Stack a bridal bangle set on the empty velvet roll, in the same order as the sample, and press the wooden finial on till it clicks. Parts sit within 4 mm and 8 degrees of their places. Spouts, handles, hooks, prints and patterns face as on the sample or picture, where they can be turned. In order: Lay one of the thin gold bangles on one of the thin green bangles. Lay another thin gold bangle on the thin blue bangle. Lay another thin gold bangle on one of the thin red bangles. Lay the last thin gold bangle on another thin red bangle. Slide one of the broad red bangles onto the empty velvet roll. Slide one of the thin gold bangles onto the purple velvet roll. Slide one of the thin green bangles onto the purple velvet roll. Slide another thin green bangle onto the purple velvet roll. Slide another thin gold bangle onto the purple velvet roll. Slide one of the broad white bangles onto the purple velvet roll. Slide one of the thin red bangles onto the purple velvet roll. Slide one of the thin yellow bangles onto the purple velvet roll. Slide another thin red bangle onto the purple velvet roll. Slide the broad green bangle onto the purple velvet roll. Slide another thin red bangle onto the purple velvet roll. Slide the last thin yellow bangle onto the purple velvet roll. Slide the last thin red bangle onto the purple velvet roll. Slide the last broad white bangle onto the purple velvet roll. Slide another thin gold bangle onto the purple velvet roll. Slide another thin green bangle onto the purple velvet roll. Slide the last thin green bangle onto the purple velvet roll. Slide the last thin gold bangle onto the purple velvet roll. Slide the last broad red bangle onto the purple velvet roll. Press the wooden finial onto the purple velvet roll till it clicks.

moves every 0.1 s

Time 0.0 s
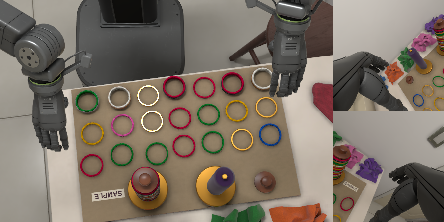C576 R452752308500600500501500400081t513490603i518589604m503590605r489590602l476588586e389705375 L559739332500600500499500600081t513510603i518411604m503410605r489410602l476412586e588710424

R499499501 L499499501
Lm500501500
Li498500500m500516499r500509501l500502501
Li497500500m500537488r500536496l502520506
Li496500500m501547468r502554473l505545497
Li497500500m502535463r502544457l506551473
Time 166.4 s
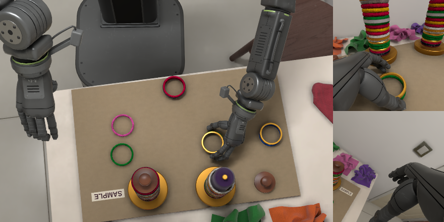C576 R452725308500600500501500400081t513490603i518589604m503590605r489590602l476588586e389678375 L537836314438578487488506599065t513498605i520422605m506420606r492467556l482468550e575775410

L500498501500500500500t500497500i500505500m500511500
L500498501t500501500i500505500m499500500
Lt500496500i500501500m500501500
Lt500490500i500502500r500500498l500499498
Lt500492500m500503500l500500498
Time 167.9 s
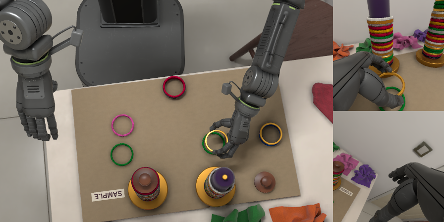C576 R452725308500600500501500400081t513490603i518589604m503590605r489590602l476588586e389678375 L539822313439578484483506598054t513493605i520430605m505424605r491466550l482466545e582768411

L506438492500486500500
L506438491500484501500
L506439490500484501500
L504440487499484500500
L502442483499484500500
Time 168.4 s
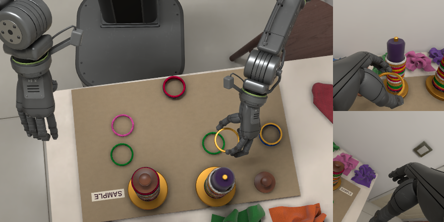C576 R452725308500600500501500400081t513490603i518589604m503590605r489590602l476588586e389678375 L542794307444578471460506592054t513493605i520430605m505424605r491466550l482466545e584764412

L499447477500485500500
L495455472500487500500
L491471467500490500500
L489486464499492500500
L490500464499494500500
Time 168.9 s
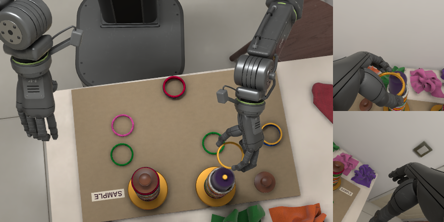C576 R452725308500600500501500400081t513490603i518589604m503590605r489590602l476588586e389678375 L540777294451578461443506582054t513493605i520430605m505424605r491466550l482466545e577766398

L491508467500496500500e476503471
L494508479
hold
L499502499
hold
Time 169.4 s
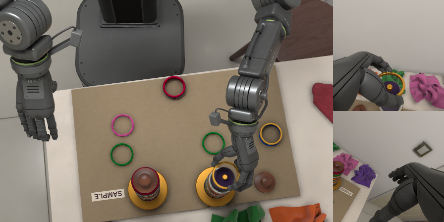C576 R452725308500600500501500400081t513490603i518589604m503590605r489590602l476588586e389677375 L538780284452578459440505580054t513493605i520430605m505424605r491466550l482466545e570767391

hold
L499502500499500499500
L499504499
L499509499
L499513500
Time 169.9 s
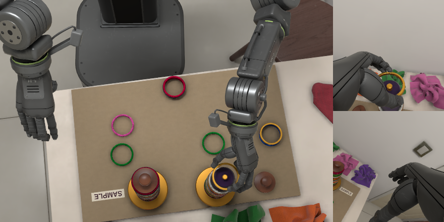C576 R452725308500600500501500400081t513490603i518589604m503590605r489590602l476588586e389678375 L538782284453578459440507580054t513493605i520430605m505424605r491466550l482466545e570767391

L499517501
L500518501
L500523501
L500526501
L499527501
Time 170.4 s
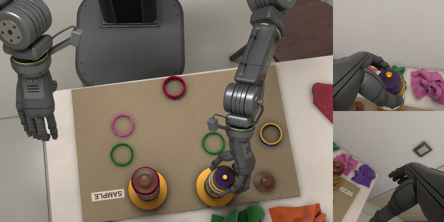C576 R452725308500600500501500400081t513490603i518589604m503590605r489590602l476588586e389678375 L538791284453578459441507580054t513493605i520430605m505424605r491466550l482466545e568771392

L499523501
L499515501
hold
L500502502
Lt498495500m499504501r500499499l500500499
